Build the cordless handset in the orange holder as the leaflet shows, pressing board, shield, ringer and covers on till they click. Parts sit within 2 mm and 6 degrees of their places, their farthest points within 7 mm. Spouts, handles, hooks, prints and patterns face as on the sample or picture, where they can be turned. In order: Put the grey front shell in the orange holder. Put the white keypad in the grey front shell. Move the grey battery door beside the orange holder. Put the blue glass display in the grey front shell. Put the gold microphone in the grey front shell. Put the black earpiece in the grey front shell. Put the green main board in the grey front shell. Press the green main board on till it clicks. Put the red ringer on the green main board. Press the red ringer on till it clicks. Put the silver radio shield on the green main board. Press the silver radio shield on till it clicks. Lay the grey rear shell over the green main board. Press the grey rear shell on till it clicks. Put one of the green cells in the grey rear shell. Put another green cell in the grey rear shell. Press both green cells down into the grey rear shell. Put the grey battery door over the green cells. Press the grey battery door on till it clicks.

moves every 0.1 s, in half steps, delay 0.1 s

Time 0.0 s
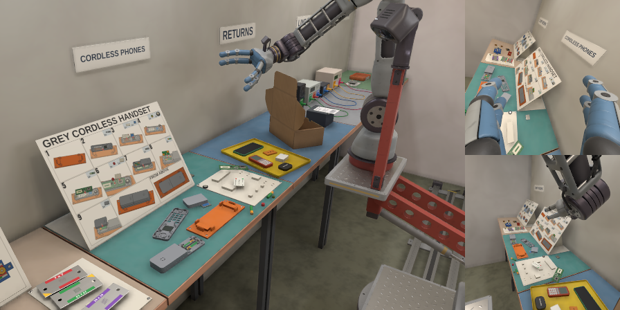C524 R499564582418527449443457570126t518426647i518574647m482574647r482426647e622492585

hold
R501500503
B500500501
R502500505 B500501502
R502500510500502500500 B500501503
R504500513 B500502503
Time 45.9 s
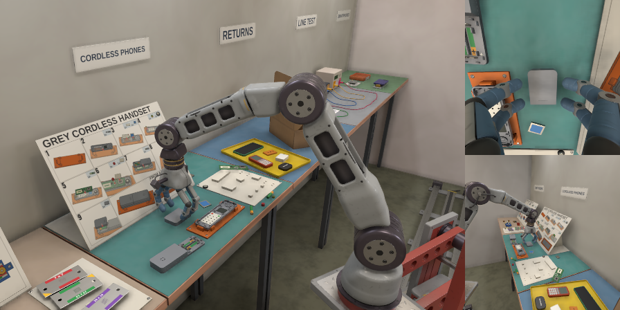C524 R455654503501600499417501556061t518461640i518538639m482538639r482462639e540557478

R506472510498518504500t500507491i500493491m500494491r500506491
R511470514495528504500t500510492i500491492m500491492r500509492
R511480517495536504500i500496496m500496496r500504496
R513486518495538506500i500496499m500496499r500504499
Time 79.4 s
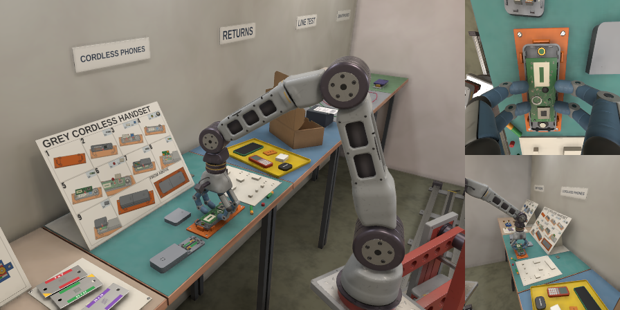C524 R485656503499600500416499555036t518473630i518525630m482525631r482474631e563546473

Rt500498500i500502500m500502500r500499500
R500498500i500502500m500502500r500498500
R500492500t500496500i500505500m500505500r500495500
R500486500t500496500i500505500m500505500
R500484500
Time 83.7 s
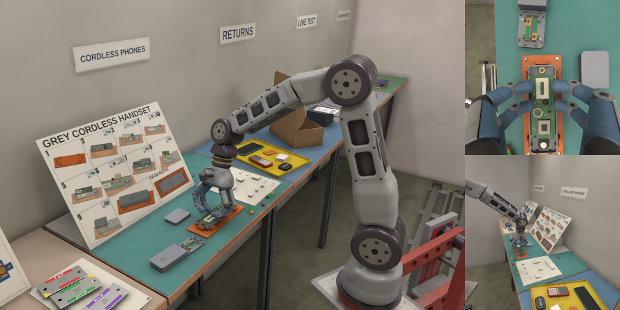C524 R481652498480594474417498555026t518479631i518521631m482527636r482475636e567545476

R500484500m500495496r500503495
Rm500493495r500505494
R500500500
hold
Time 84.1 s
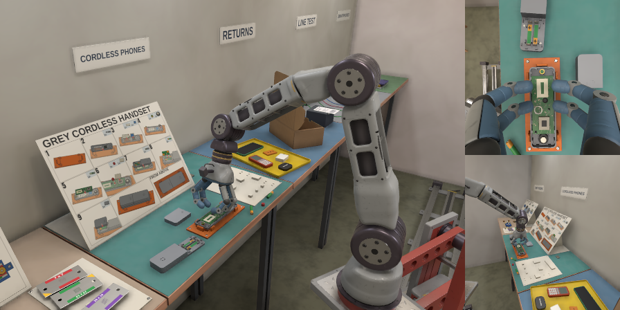C524 R481649498480594473417498555026t518479631i518521631m482521631r482479631e568545475

hold
hold
R516486508500506500500t500501500i500497500m500496500r500504500
R533472519499512502500t500503500i500496500
R556468536496522503500
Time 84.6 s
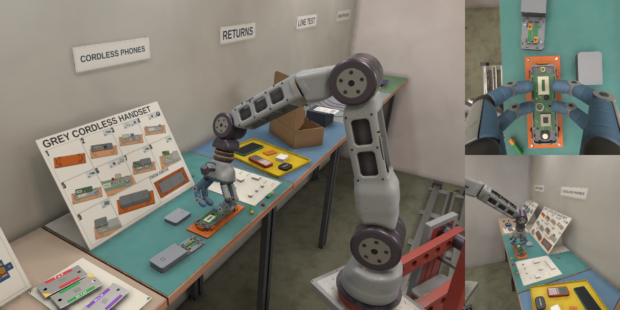C524 R485646500478594474419498559023t518480631i518519631m482519631r482481631e572544474

R570480548496530503500t500501499i500497499m500497499r500503499
R581490553496532503500t500505497i500491495m500490495r500509495
R583498552496532503500t500501500i500499500m500499500r500501500
R583506552495532504500t500502500i500496499m500496499r500504499
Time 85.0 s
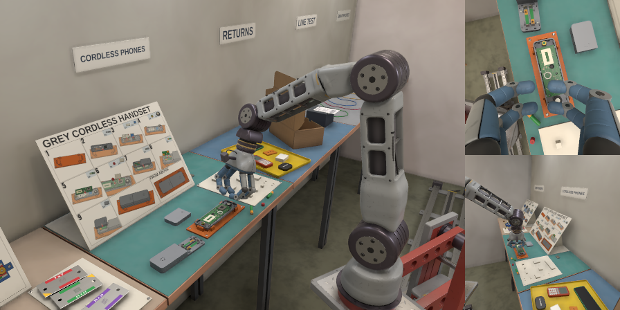C524 R501644511470593476434498575012t518484629i518513628m482512628r482487628e584541471

R580514550498532504500t500499502i500504503m500505503r500496503
R571524546498530504500
R561530539499524502500
R541532526500516500500
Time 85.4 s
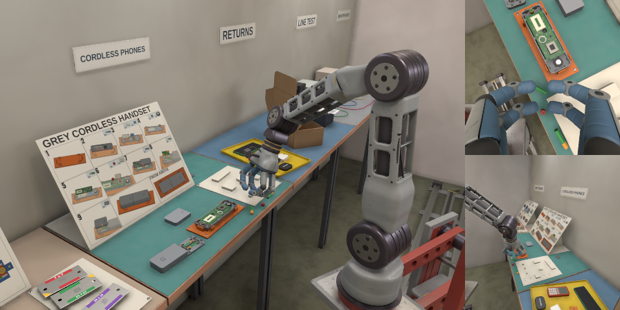C524 R516648521463591481452498588017t518483631i518516631m482516631r482484631e589541469

R522530514500508500500i500501500r500499500
R508520506500504500500
hold
hold
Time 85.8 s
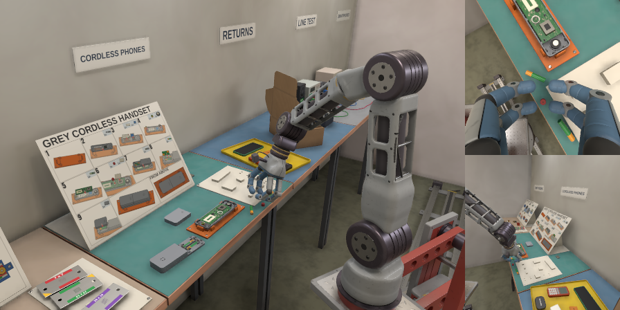C524 R519652523462591483455498590018t518483631i518517631m482517631r482483631e589541470

hold
hold
R500520500
R500538500
R500538500
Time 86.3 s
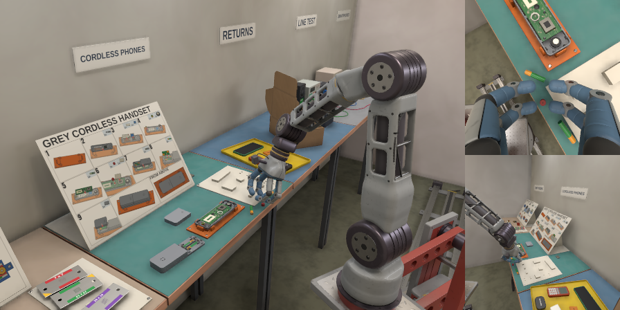C524 R519656523462591483455498589018t518483631i518517631m482517631r482483631e587541472

R500524500
R500512500
hold
R500502500
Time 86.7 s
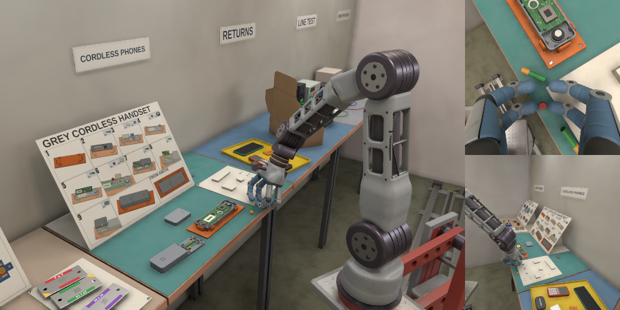C524 R519659523462591483455498589018t518483631i518517631m482516630r482483631e586542474

hold
Rt500502500i500498500m500499501r500502500
R500504500t500505500i500495500m500496501r500505500
Rt500505500
Rt500504500i500495500m500496501r500505500
Rt500503500i500495500m500496501r500505500
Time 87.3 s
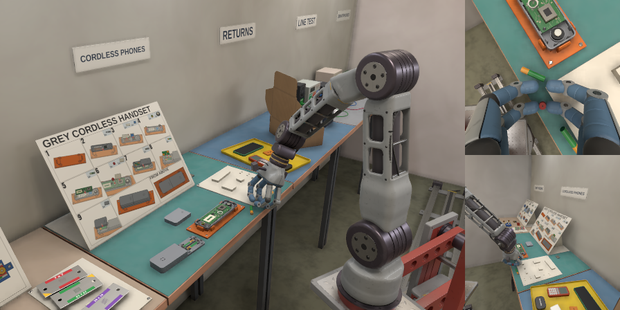C524 R519659523462591483455498589008t518488631i518512631m482512630r482487631e586542474

Rt500503500i500495500m500501500r500501500
Rt500504500i500495500m500501500r500499500
Rt500504500i500495500r500499500
Rt500504500i500496500
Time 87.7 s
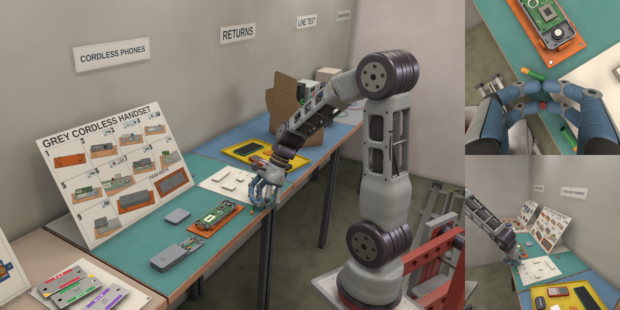C524 R519659523462591483455498589000t518492631i518507631m482512630r482487630e586542474

Rt500500499i500499499m500499500r500501500
Rt500500498i500497497m500497499r500503498
Rr500503499
R499498497t500502498i500496497m500496498r500505498
R494478495t500501499i500498499m500498499r500503499
R486456493500502500500
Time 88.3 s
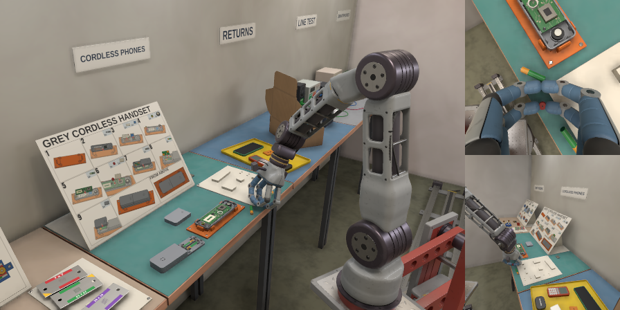C524 R519659523462591483455498589000t518492630i518505630m482512630r482488630e587541473

R466442482500508500500t500501500
R444440469500512500500
R429452459500516500500
R420468454499518502500
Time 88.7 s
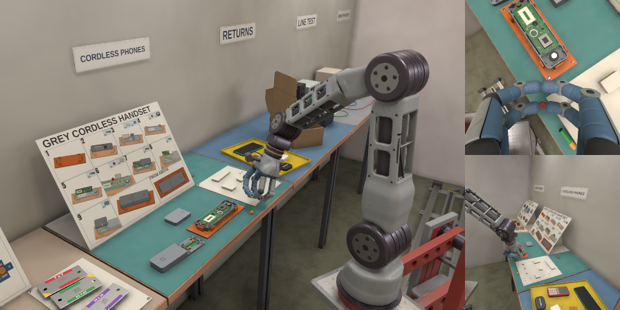C524 R510647518461591486461498592000t518492630i518505630m482512630r482488630e590541466

R416484454499518502500
R416496454499518502500
R421510457499518502500
R434522461499514502500
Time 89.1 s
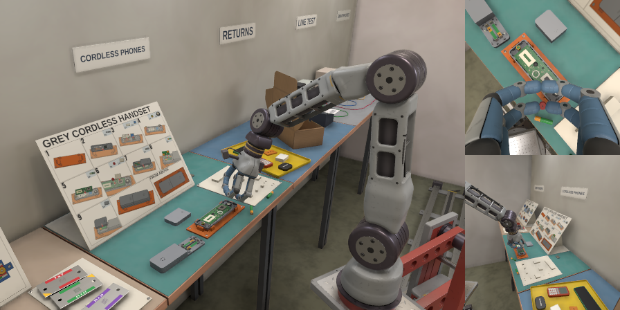C524 R492644508459591491474498597000t518492630i518505630m482512630r482488630e586541467

R455528474499510502500
R475528487
R491518495500502500500
hold
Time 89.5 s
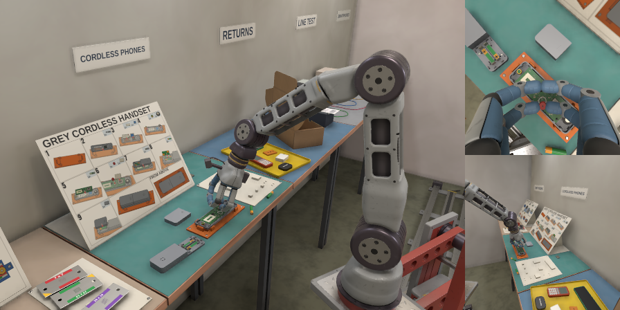C524 R483650503458590493480498598000t518492630i518505630m482512630r482488630e580542469

hold
hold
R500500500
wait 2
R500506500499500502500
R500512500
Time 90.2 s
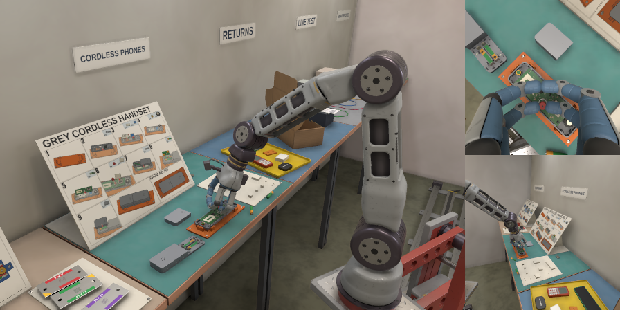C524 R483650503458590493480498598000t518492630i518505630m482512630r482488630e580542469

R500514500
R500512500
R500508500
hold
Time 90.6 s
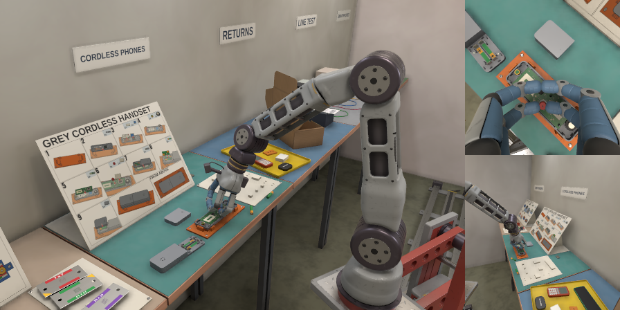C524 R483653503457590493480498598000t518492630i518505630m482512630r482488630e579542470

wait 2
Rt500500499i500499499r500502499
R500502500t500497500i500504500m500501500r500499500
Rt500493501i500509501m500503501r500497501
Rt500492501i500510501m500504501r500496501
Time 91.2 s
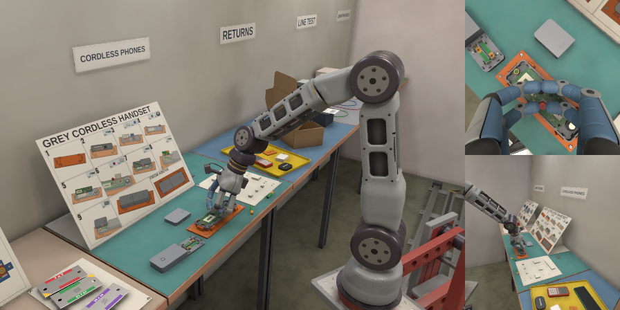C524 R483653503457590493480498598000t518491630i518507630m482512630r482488630e579542470

Rm500504501r500496501
Rt500498500m500504501
R499496502m500505502
R499490502
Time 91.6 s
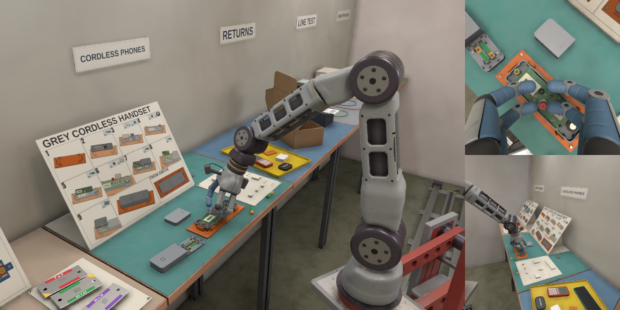C524 R483653503457590493480498598016t518484631i518516631m482514630r482484631e579542470

hold
Rm500499500
R500500500
hold
hold
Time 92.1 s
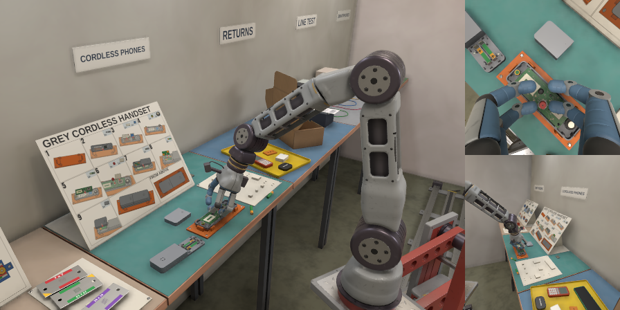C524 R483652503457590493480498598016t518484631i518516631m482517631r482484631e579542470

R498500499502500492500t500504500i500496500m500496500r500504500
R498500499503500481500t500505500i500495500m500494500r500505500
R498502499506500471500i500495500r500505500
R498502499507500465500t500504500i500495500m500494500r500505500
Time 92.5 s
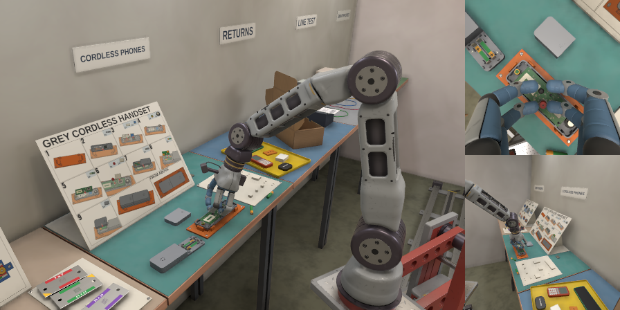C524 R483652503468595495480498598007t518489631i518512631m482512631r482488631e576543470

R498502499508500463500t500503500i500495500m500494500r500505500
R497502501507500465500t500503500i500495500m500497500r500503500
R497502501506500471500t500504500i500495500m500500499r500499500
R497504501505500478500t500504500
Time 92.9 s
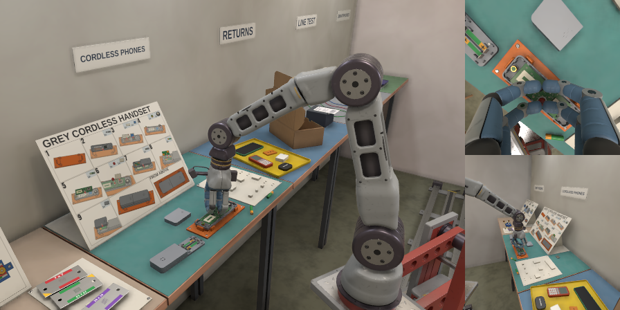C524 R483653503491600500480498598000t518492631i518507631m482508631r482491631e567545472

R498504499503500486500t500500499i500499499m500498499r500502499
R498508499502500492500i500498498m500496499r500504499
R500512500
R500518500
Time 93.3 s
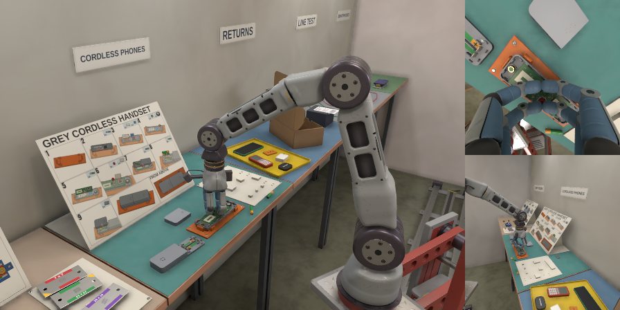C524 R483654503499600502480498598000t518492630i518506630m482506630r482492630e563546473

R500524500t500501500
R500534500i500499500
R500542500
R501548498
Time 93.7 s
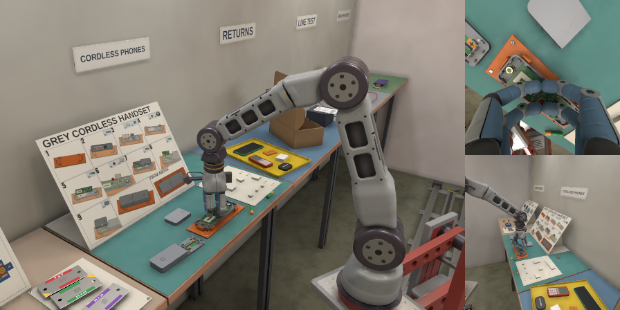C524 R483655503499600502480498598000t518492631i518506631m482507626r482491626e562546473

R501546498m500498504
hold
hold
hold
R501526498m500498506
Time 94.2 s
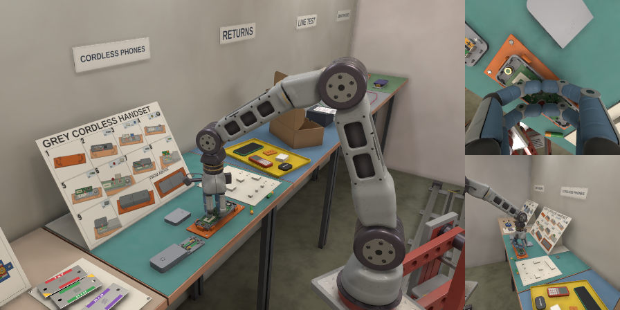C524 R483656503500600502480498598000t518492631i518506631m482507624r482491624e561547473

R501508498t500497500i500503500m500502507r500499507
R500492500t500490501i500510500m500509506r500492506
R500478500t500488501i500514500m500514504r500487504
R500468500t500490500i500512500m500514502r500487502
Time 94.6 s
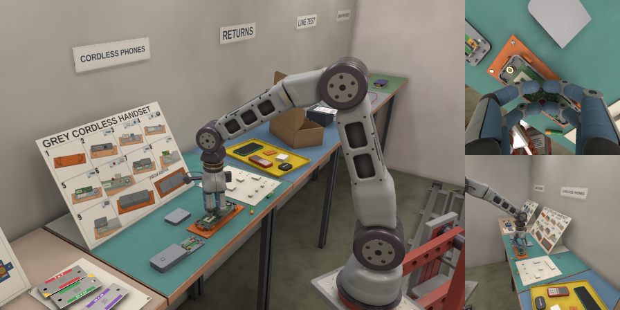C524 R483653503500600502480498598014t518484631i518513631m482513630r482486630e563546473

R500468500r500493501
R500482500m500503500
hold
Ri500501500
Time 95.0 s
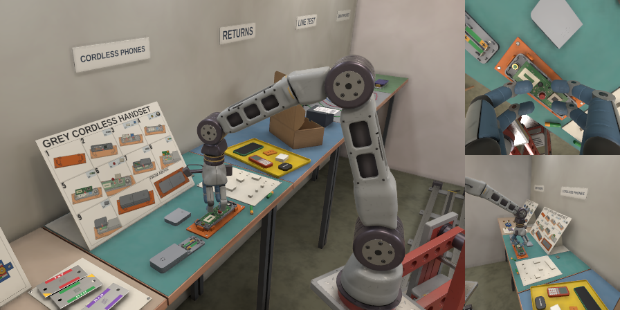C524 R483649503499600502480498598026t518479631i518521631m482521631r482479631e565545472

hold
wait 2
R502482522498496504500t500499500i500502500m500501500r500498500
R503466547498490508500t500498500m500502500
R503462576497482514500
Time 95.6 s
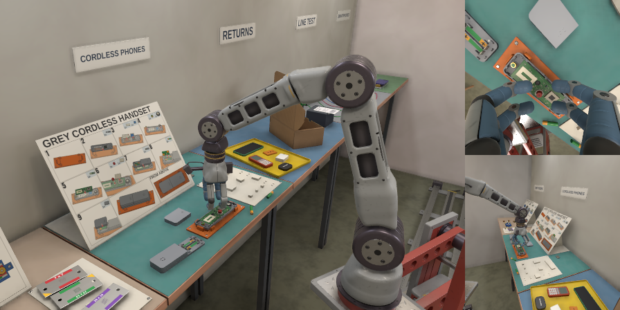C524 R484645508496600501477498597028t518478631i518522631m482522631r482478631e567545473

R500472595496476516500
R497478606493472519500
R491486608492470520500
R486490605492470520500
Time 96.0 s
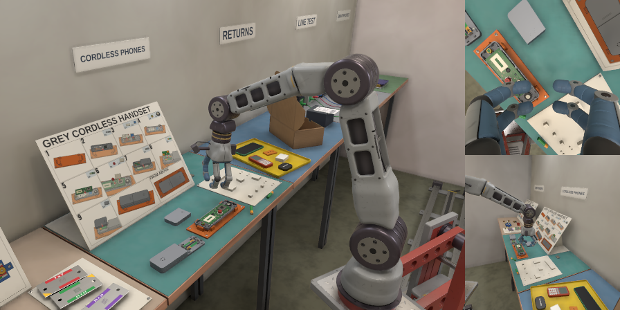C524 R483640529483598494459499591030t518477631i518523631m482523631r482477631e567546481

R479494602492470520500
R471498595490470520500
R466502588488470519500
R458508582485470519500
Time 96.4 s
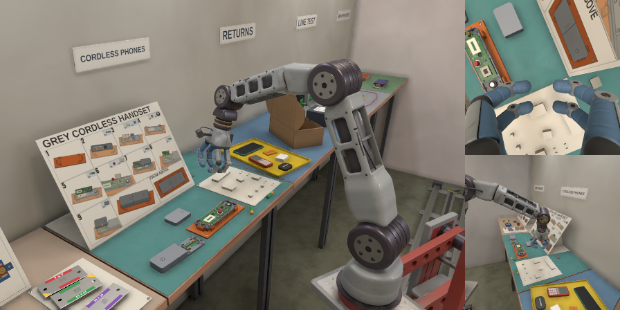C524 R477640549473595482440499580030t518477631i518523631m482523631r482477631e559553497

R451510576485470519500
R443516570485470517500
R438520563485470515500
R435530552484472514500
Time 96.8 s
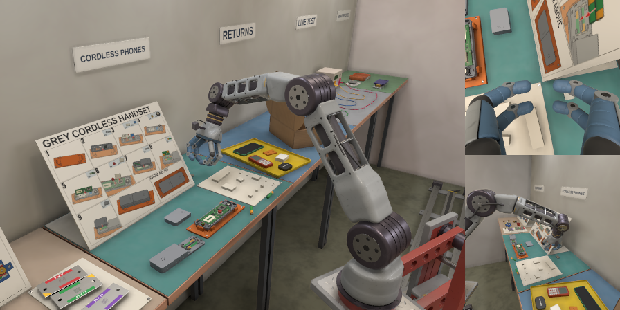C524 R466643564469588465424499565030t518477631i518523631m482523631r482477631e547569516

R440536541485476512500
R458540525489484508500
R475534514495490504500
R488520505498496504500
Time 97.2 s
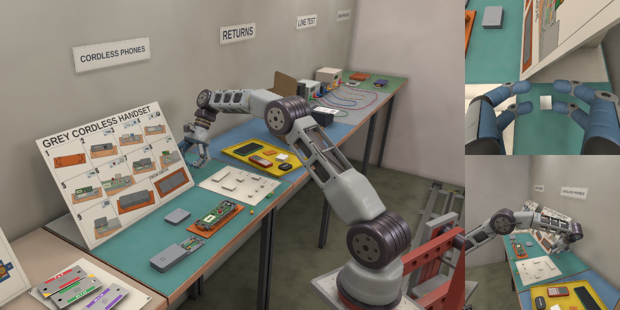C524 R457650569469583454416499554030t518477631i518523631m482523631r482477631e538587527

hold
hold
hold
hold
R500520500
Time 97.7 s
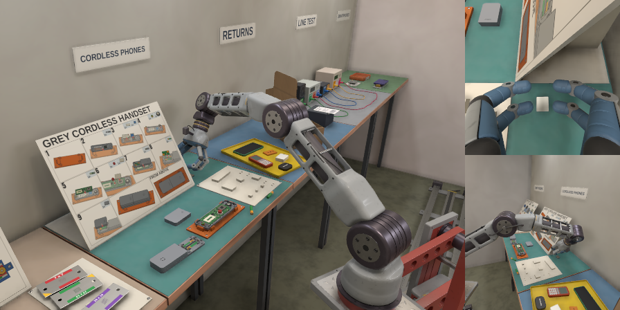C524 R456651570469583453416498554030t518477631i518523631m482523631r482477631e538587528

R500536500500502500500
R500538500
R502524501
R500514500
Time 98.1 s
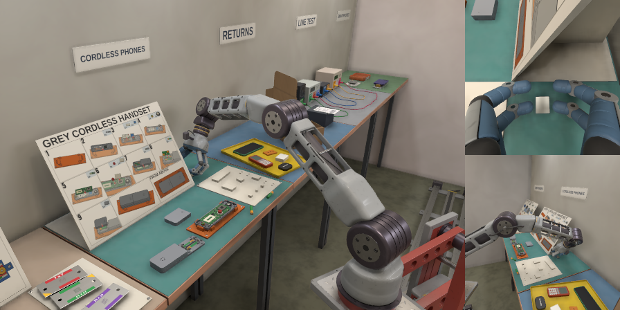C524 R456657570468583453416499554030t518477631i518523631m482523631r482477631e537588528

hold
hold
hold
R500502500t500503500i500498500m500498500r500502500
Rt500506500i500495500m500495500r500505500
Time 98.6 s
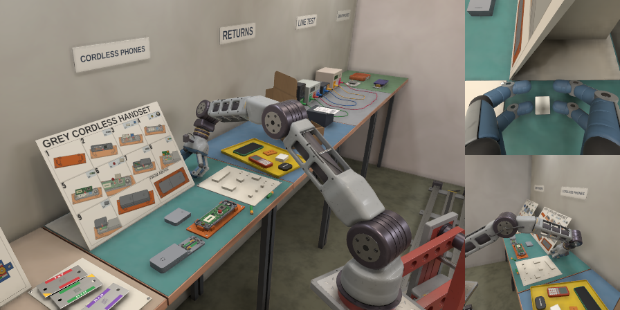C524 R456658570468583454416498554030t518477631i518523631m482523631r482477631e537588528

Ri500495500m500495500r500505500
Rt500504500i500495500m500495500r500505500
Rt500502500i500495500m500495500r500505500
Rt500502500
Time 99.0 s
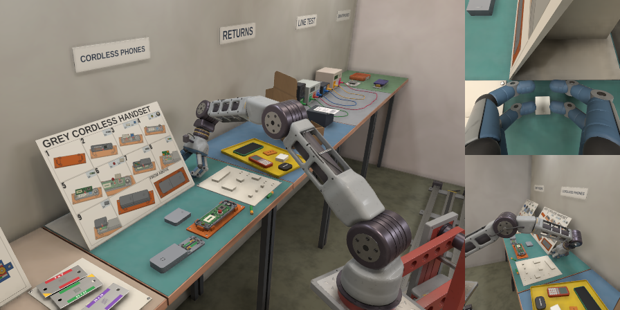C524 R456659570468583454416498554018t518483631i518517631m482518631r482483631e537588528

Rt500500499i500499500m500499500r500501500
Ri500497498m500496498r500504498
R500502500t500500498i500496497m500494496r500506496
Rt500501499
Rm500494497
